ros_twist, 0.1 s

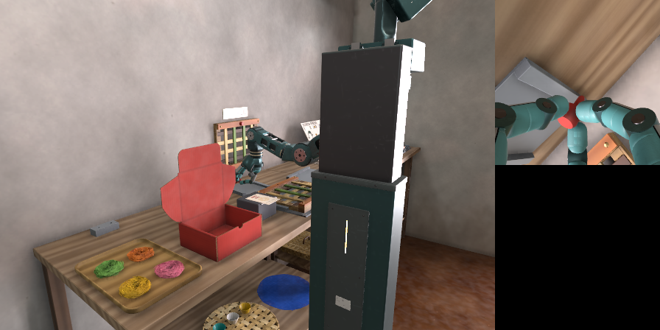R 95 646 82, -8 66 -74, -16 73 67, 12, tips 0 -18 151, 7 4 150, -15 9 151. Base. Camera -971 -324 492, 74 63 -23, 65 -76 -3

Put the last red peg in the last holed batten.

twist: {linear: {x: 0.133, y: -0.056, z: 0.015}, angular: {x: -0.04, y: -0.81, z: 0.84}}
gripper: {position: 0.000}
thumb: {thumb_x: 0.000, thumb_y: 0.000, thumb_z: 0.000}
index: {index_x: 0.000, index_y: 0.000, index_z: 0.000}
middle: {middle_x: 0.000, middle_y: 0.000, middle_z: 0.000}
cmd_vel: {linear: {x: 0.000, y: 0.000}, angular: {z: 0.00}}
